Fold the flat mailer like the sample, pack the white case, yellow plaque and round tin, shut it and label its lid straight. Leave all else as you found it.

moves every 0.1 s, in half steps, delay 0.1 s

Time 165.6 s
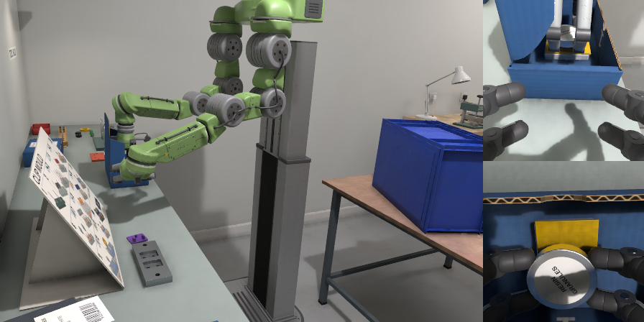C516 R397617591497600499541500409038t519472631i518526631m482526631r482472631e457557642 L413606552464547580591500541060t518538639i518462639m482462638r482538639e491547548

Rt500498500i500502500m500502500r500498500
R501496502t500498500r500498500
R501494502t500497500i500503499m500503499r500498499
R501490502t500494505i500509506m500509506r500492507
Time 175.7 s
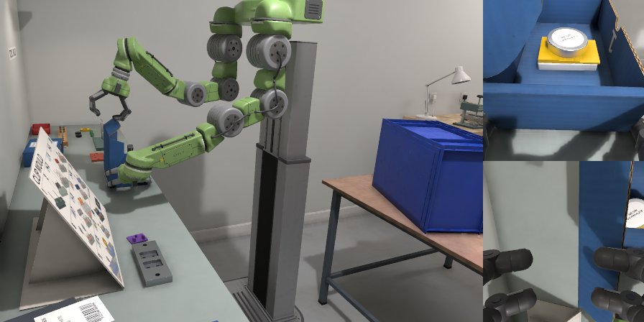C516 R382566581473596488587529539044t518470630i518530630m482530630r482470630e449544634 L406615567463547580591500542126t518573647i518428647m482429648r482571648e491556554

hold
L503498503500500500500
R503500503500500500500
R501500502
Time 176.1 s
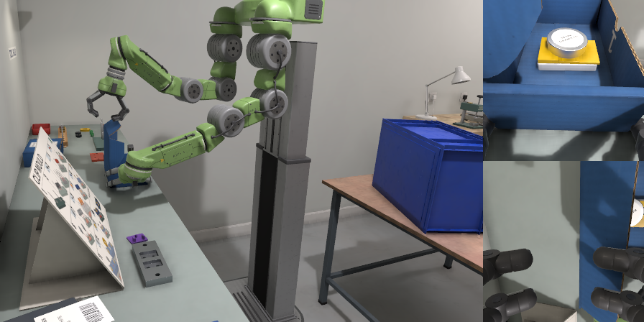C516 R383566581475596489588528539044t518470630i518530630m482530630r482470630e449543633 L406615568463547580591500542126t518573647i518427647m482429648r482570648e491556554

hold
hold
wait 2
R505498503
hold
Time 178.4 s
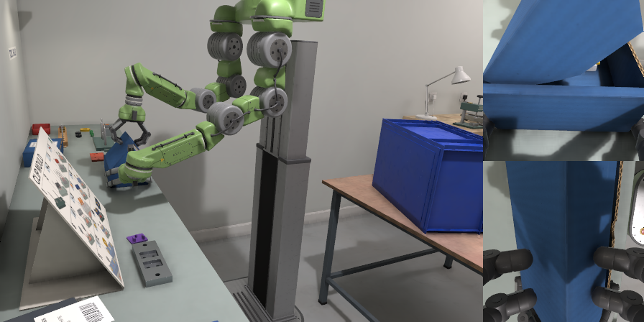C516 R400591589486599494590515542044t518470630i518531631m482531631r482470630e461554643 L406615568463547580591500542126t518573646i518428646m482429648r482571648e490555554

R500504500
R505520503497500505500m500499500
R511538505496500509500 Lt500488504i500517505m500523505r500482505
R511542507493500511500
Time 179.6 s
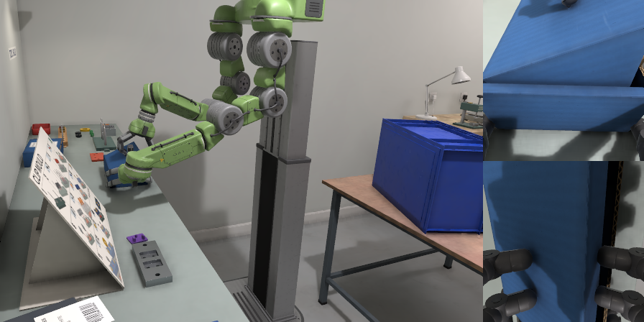C516 R404604590469594486585534540046t518470630i518532632m482532632r482470630e473566654 L406615567463547580591500542126t519573646i518428646m482429648r482571647e490555554

R511512505509500480500m500496498
R507506504508500483500t500503500i500497499m500497499r500504499
Rt500501500i500498499m500499499r500503499
Ri500499500r500501500
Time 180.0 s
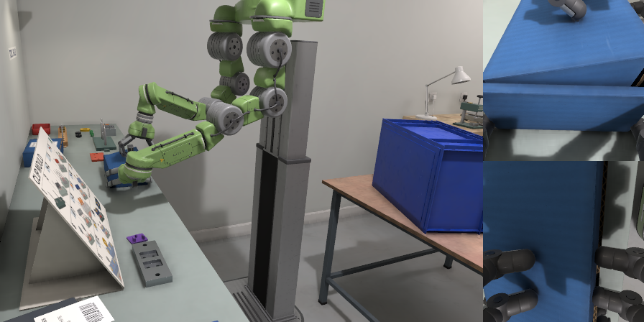C516 R405605591479597491588523541042t518472630i518530631m482530631r482471630e470564651 L406615567463547580591500542126t519573646i518428646m482429648r482571648e490555554

Ri500500499m500501500
R503502503t500500501i500501500r500500501 Lt500491503i500513504m500518504r500485504
R507508506502500492500 Lt500497501i500504502m500506502r500495502
R513516507506498485500t500499500i500499499m500499499 Lt500501500i500499500m500499500r500501500
R517518508508498483500 Lm500499500r500501500
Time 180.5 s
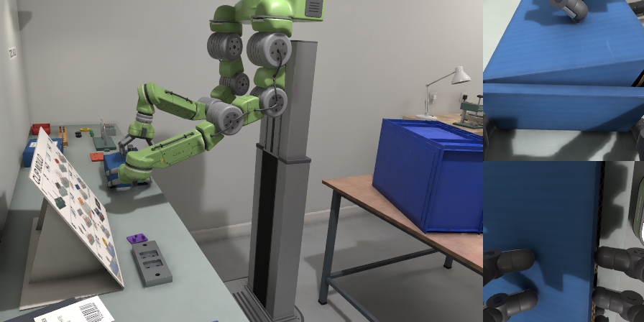C516 R406607591483598492589519541044t518471630i518531631m482531631r482470630e469563650 L406615568463547580591500542126t519575646i518426646m482429647r482572647e490555554

R515516508507500487500 Lt500501500i500500501m500498499r500501499
R511516507504500493500t500499500r500501500 Lt500501500i500499500m500498499r500502499
R509514506 Lt500504498i500496498m500494497r500506497
Rt500500501 L505496497t500505497i500495497m500493497r500507496
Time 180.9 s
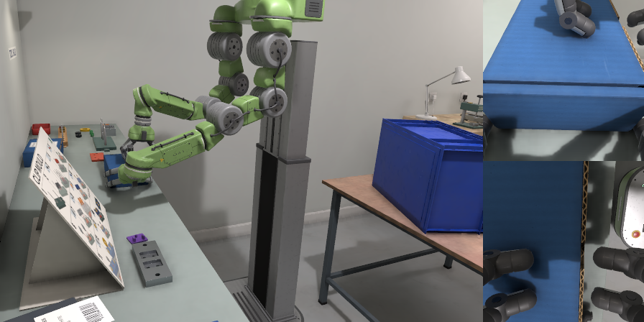C516 R409610593490599495590511542044t518470630i518530630m482530630r482470630e468563650 L406615567463547580591500542126t519578645i518423645m482426646r482574646e490555554

R503502503r500501501e500500500 L506492491t500504497i500495497m500494497e505508497
R502490500e497498497 L512484476t500501499i500498498e508510494
R502476500 L519476463e507500487
R500458500 L522468450m500499499e507490481
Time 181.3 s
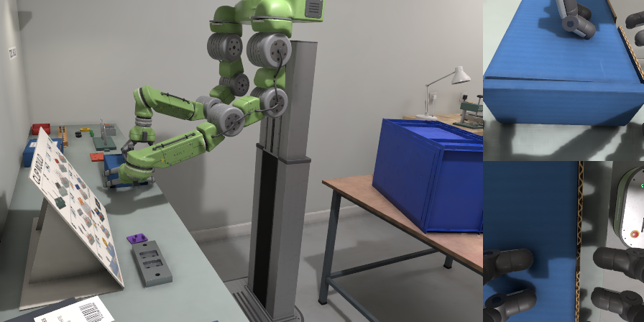C516 R409609593490599496590511542043t518470631i518530630m482530630r482470631e468562650 L408613564463547580591500542126t519582642i518419642m482420643r482580643e492555553

R502450500e497486497 L524468450e503486480
R502466500e491494494 L518480469
Re493498494 L509492490
R501498502 L502498500
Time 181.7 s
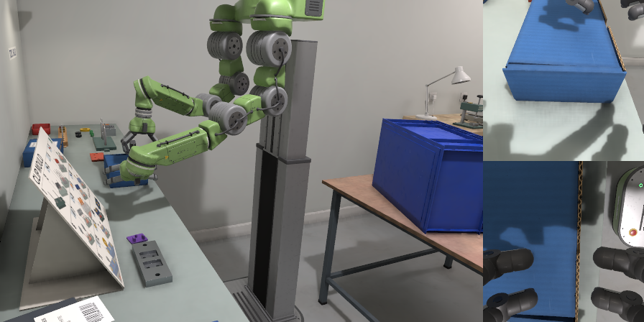C516 R409601593490599495590511542043t518470631i518530630m482530630r482470631e467560649 L412608555463547580591500542126t519582642i518419642m482419643r482581643e493553550

hold
R498498508500506498500t500503500i500498501m500498501r500503500 L502496500494500499500t500496502i500501501m500503502r500498502
R480496530503528497500t500505500i500495501m500495501r500505500 L511482482470496497500t500491504i500506504m500508504r500492504
R461492559508554494500t500502500i500498500m500498500r500501500 L518464459444490495500t500488504i500510505m500512504r500488504
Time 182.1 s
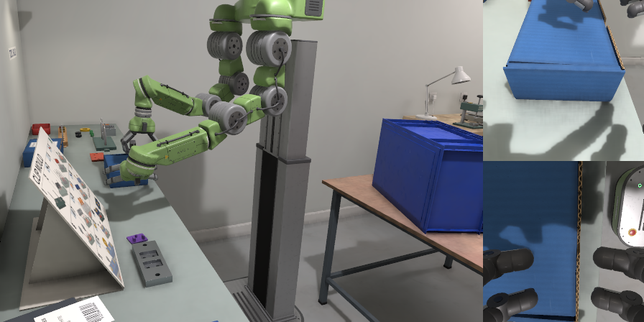C516 R409601594491600496592510539041t518472631i518529631m482529631r482472631e467559649 L412608555464550578591501542126t519579643i518419642m482420643r482580643e495553552

R453492577511570490500t500503499i500494498m500494498r500506498 L521452447430486491500i500511503m500512502r500487502
R449490582511574490500t500500499i500498500m500498500r500501500 L519452447426486490500t500495501i500511502m500510501r500489501e539494542
R445492581511574490500t500501499i500495499m500495499r500505499 L516454444424488490500t500498500i500511500m500511500r500488500e532508539
R444492579513574491500t500505498i500490496m500490496r500510496 L514458442424488490500t500497500i500512500m500512500r500488500e523520532
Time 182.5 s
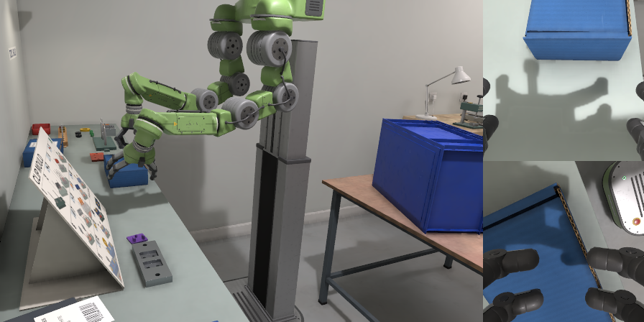C516 R398600610499600506600502490034t518475630i518525630m482524630r482476630e460552649 L416600542462583540587518546120t519568647i518433647m482435647r482564647e504551562

R444492579513576491500t500500501i500501501m500501501r500499501 L517458436427486489500t500493500i500511500m500511500r500489500
R446492580513576491500i500504501 L527462430433488486500t500490500i500511500m500512500r500488500
R446490580512574493500i500506502 L536470418457492483500t500490500i500512500m500512500r500488500
R448492580512574493500 L545484408482496481500t500491500i500511500m500512500r500488500
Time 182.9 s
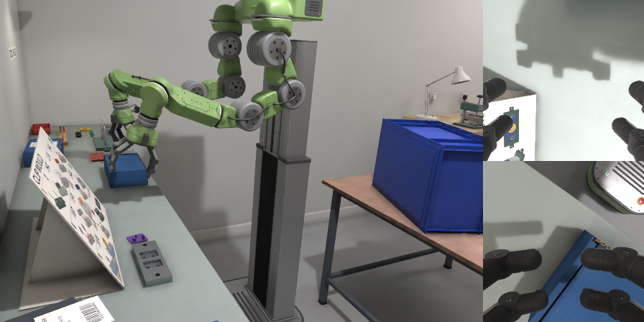C516 R386598626512599512579497439032t518475631i518523630m482523631r482477630e448544650 L421591527469595493586531541096t519559647i518447647m482449647r482550647e506552565

R451492577512570493500m500501500r500499500 L551496401495498485500t500491500i500512500m500512500r500488500
R457492568510562492500 L551500401t500491500i500512500m500512500r500488500
R474494541505538495500 L554500402498500500500t500491500i500512500m500512500r500488500
L558500403496500507500t500490500i500512500m500505500r500495500
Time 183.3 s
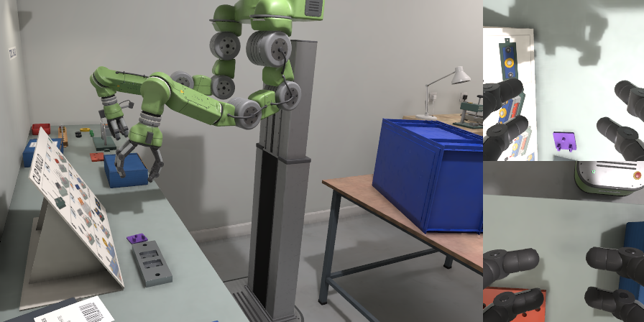C516 R376597641524597510542499409034t518475631i518525630m482525631r482475631e436536653 L431590506476597489587526541071t519548647i518461647m482464647r482536647e505551558

L560500405492500517500t500490500i500505500m500505500r500495500
L558498405489500522500t500489500i500505500m500503500
L549498401486498523500t500496500i500502500m500502500r500498500
L535498397487494521500t500492498i500514497m500514497r500487497
